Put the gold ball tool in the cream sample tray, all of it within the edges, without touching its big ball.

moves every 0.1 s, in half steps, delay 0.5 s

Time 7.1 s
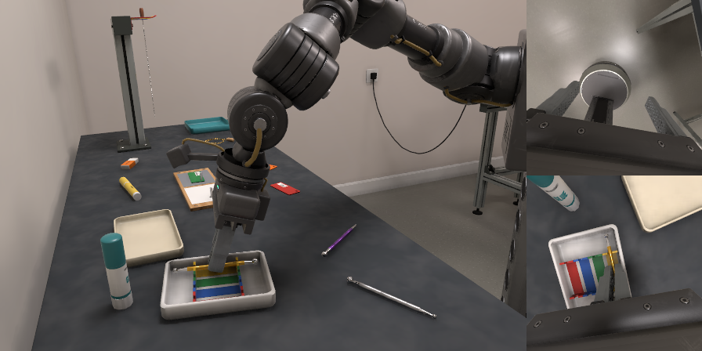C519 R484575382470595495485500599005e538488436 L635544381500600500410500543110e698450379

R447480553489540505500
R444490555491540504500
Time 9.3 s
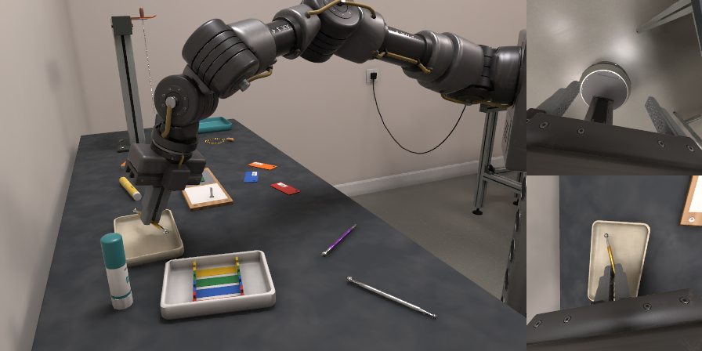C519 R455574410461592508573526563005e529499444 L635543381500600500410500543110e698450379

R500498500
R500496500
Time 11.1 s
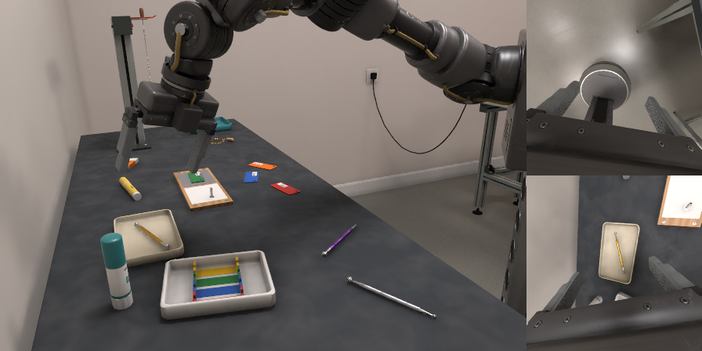C519 R461550408461592508574526562110e535486444 L635543381500600500410500543110e698450379

hold
hold
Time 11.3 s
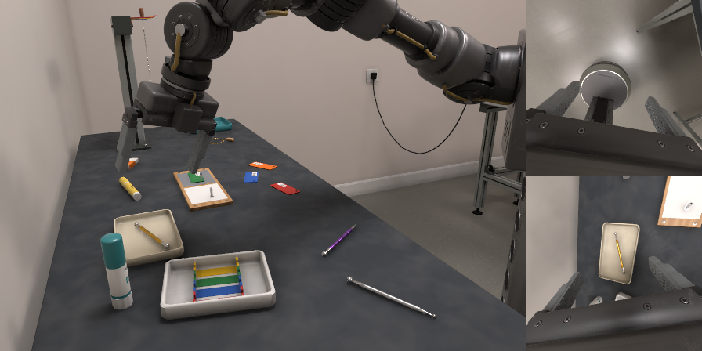C519 R461550408461592508574526562110e535486444 L635543381500600500410500543110e698450379

hold
hold
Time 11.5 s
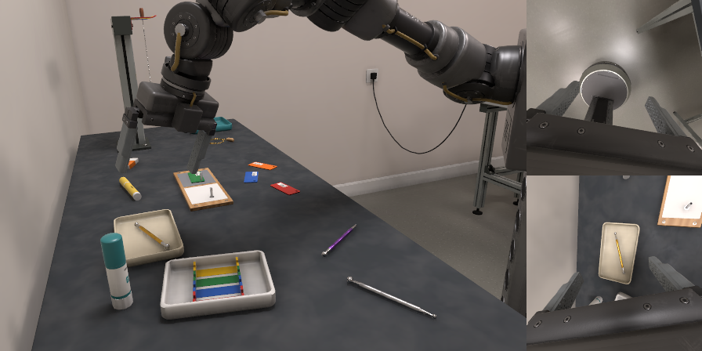C519 R462550408461592508574526562110e535486444 L635543381500600500410500543110e698450379

hold
hold
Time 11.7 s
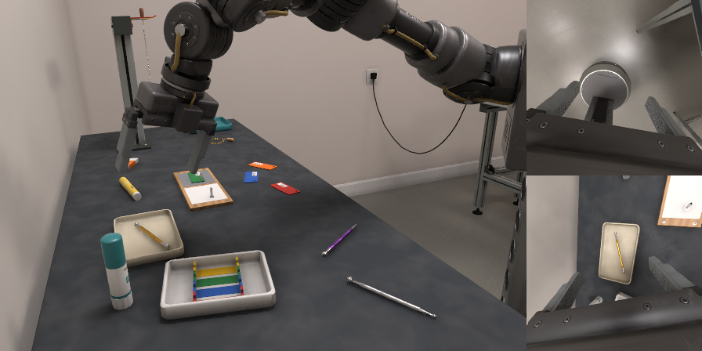C519 R461550408461592508574526562110e535486444 L635543381500600500410500543110e698450379

hold
hold
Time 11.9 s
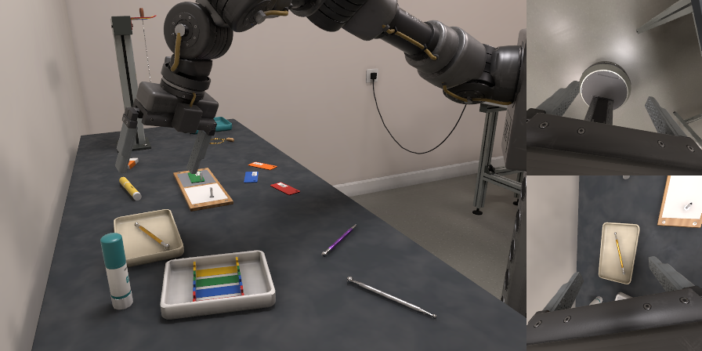C519 R461550408461592508574526562110e535486444 L635543381500600500410500543110e698450379

done
